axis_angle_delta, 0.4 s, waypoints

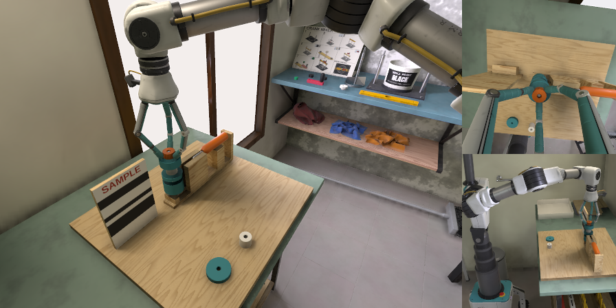R 694 -70 188, 0 1 -100, -34 -94 0, 27, tips 0 -19 199, 17 10 199, -18 11 199. Base. Camera 246 249 554, 50 -65 -57, -79 -62 1

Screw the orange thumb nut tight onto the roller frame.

position: 0.0 0.0 0.0; rotation: 0.00 0.00 1.00 23.9; gripper: 3.4; thumb: 0.0 -0.4 0.0; index: 0.4 0.2 0.0; middle: -0.3 0.2 0.0
base: 0.0 0.0 0.0
